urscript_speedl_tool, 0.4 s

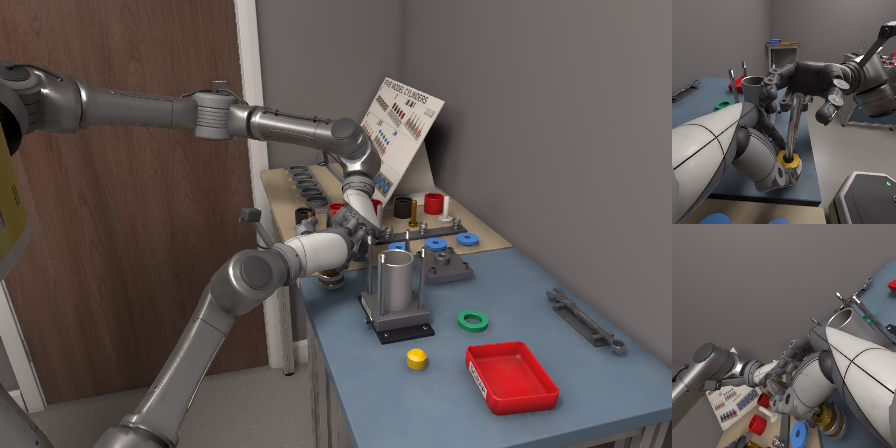R -18 363 805, 5 7 100, 100 0 -5, 44, tips 14 20 134, 25 80 136, 7 80 135, -11 44 70. L -14 453 815, -51 79 -34, -55 0 84, 17, tips 14 -25 134, 16 -69 135, 7 -48 68, -11 -46 61. Base. Camera 500, -1 42 91, 100 2 0

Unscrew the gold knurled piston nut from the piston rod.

speedl(in_tool([-0.003, -0.002, -0.041, 0.00, 0.00, 0.00]), a=5) # right
rq_move(146) # right
set_thumb([0.000, 0.004, 0.000]) # right
set_index([0.000, 0.000, 0.000]) # right
set_middle([0.000, 0.000, 0.000]) # right
set_ring([0.000, 0.000, 0.000]) # right
speedl(in_tool([-0.002, -0.001, 0.002, 0.00, 0.00, 0.00]), a=5) # left
rq_move(250) # left
set_thumb([0.000, 0.000, 0.000]) # left
set_index([0.000, 0.000, 0.000]) # left
set_middle([0.000, 0.000, 0.000]) # left
set_ring([0.000, 0.000, 0.000]) # left
set_base([0.000, 0.000, 0.000])
